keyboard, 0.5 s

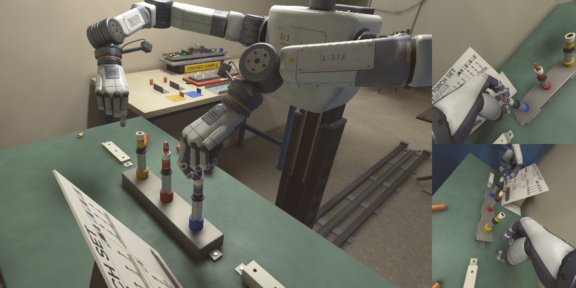R -228 330 714, 0 100 1, 36 1 -93, 12, tips 15 28 124, 15 66 126, 7 43 74, -10 41 66, -22 39 59. L -7 318 475, 0 100 0, 88 0 47, 15, tips 15 -32 124, 24 -62 126, 7 -61 125, -10 -40 66, -21 -40 59. Base. Camera 502, 3 48 88, 100 -7 0

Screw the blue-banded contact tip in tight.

L> a2 q56
